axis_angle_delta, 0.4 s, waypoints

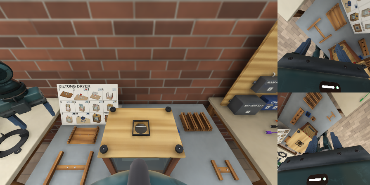R 375 -389 608, 0 0 -100, -48 -88 0, 44. L 376 390 357, 0 0 -100, 64 -77 0, 82. Base. Head 0 40. Camera 114 0 709, 77 0 -64, 0 -100 0

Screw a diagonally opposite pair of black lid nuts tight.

right position: -1.8 4.7 -4.5; rotation: 0.00 0.00 1.00 19.0; gripper: 3.7
left position: 1.8 -5.9 0.2; rotation: 0.00 0.00 1.00 12.2; gripper: 4.0
base: 0.0 0.0 0.0
head: 0.1 0.0
